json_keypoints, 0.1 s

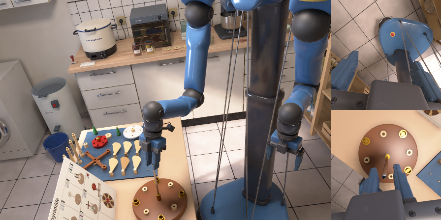R 543 -145 234, 27 1 -96, 4 -100 0, 28. L 220 235 191, 0 0 -100, 0 -100 0, 94. Base. Camera 1005 470 1008, -56 -60 -57, -65 75 -14
{"right": {"points": [510.3, -146.3, 350.0, 541.7, -120.9, 234.5, 543.7, -168.7, 234.4]}, "left": {"points": [219.7, 235.4, 310.6, 220.3, 178.2, 190.7, 219.9, 292.2, 190.5]}, "base": [0.0, 0.0, 0.000]}

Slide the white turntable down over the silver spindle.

{"right": {"points": [505.3, -146.0, 369.8, 536.5, -120.6, 254.2, 538.4, -168.4, 254.1]}, "base": [0.1, 0.0, 0.000]}
